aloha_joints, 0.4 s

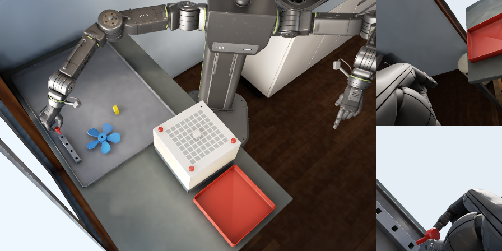R joints 107 74 -122 55 87 -45 26, 517 -686 97, 0 0 -100, 77 -64 0, 5, tips 13 27 104, 13 52 105, 5 38 53, -9 36 47, -18 35 43. L joints 144 70 -124 107 99 -67 20, 503 320 290, 0 0 -100, -97 26 0, 61, tips 13 11 103, 13 -89 104, 5 -36 63, -8 -33 56, -18 -33 50. Torso joints 625. Base. Camera 1111 -197 1138, -53 1 -85, -5 100 5
[2.511, 1.226, -2.169, 1.863, 1.723, -1.161, 0.344, 0.75, 0.013, 0.011, 0.103, 0.013, -0.089, 0.104, 0.005, -0.036, 0.063, -0.008, -0.033, 0.056, -0.018, -0.033, 0.050, 1.860, 1.300, -2.122, 0.962, 1.521, -0.791, 0.450, 0.06, 0.013, 0.027, 0.104, 0.013, 0.052, 0.105, 0.005, 0.038, 0.053, -0.009, 0.036, 0.047, -0.018, 0.035, 0.043, 0.625, 0.000, 0.000, 0.000]

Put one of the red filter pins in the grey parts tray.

[2.511, 1.225, -2.169, 1.863, 1.723, -1.161, 0.343, 0.75, 0.013, 0.010, 0.103, 0.013, -0.089, 0.104, 0.005, -0.036, 0.063, -0.009, -0.033, 0.055, -0.018, -0.033, 0.051, 1.839, 1.292, -2.120, 0.946, 1.536, -0.779, 0.445, 0.00, 0.014, 0.039, 0.100, 0.015, 0.040, 0.101, 0.005, 0.037, 0.053, -0.009, 0.036, 0.046, -0.018, 0.035, 0.043, 0.625, 0.000, 0.000, 0.000]
